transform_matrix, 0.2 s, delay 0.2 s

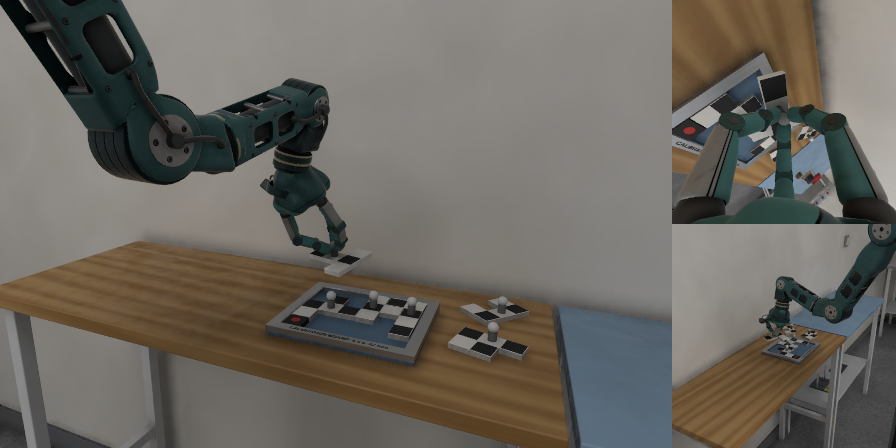R 474 -288 111, 26 -46 -85, 14 -85 51, 9, tips 0 -13 152, 11 6 152, -11 6 152. Camera -274 -293 328, 97 0 -24, 0 -100 1
matrix: 0.954 0.143 0.264 0.474 0.255 -0.849 -0.462 -0.288 0.158 0.509 -0.846 0.111; gripper: 0.009; thumb: 0.000 -0.013 0.152; index: 0.011 0.006 0.152; middle: -0.011 0.006 0.152

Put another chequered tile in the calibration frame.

matrix: 0.986 -0.117 0.116 0.446 -0.045 -0.870 -0.491 -0.308 0.158 0.479 -0.863 0.108; gripper: 0.000; thumb: 0.000 0.003 0.143; index: -0.009 -0.005 0.138; middle: 0.008 -0.007 0.138
